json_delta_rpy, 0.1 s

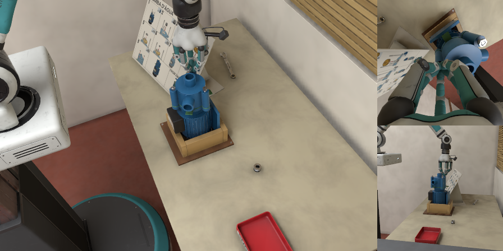R 548 104 280, -3 -6 -100, -100 -5 3, 1, tips 0 -8 144, 9 -2 145, 5 7 145, -4 8 145, -9 -2 145. Base. Camera 305 -639 973, 17 60 -78, 93 -36 -8

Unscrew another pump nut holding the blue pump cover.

{"arm": {"grip": 0.13, "thumb": {"thumb_x": 0.0, "thumb_y": 1.5, "thumb_z": -1.5}, "index": {"index_x": -1.8, "index_y": 0.5, "index_z": -2.1}, "middle": {"middle_x": -1.6, "middle_y": -1.6, "middle_z": -2.6}, "ring": {"ring_x": 1.1, "ring_y": -1.4, "ring_z": -2.5}, "little": {"little_x": 1.7, "little_y": 0.3, "little_z": -2.4}}}
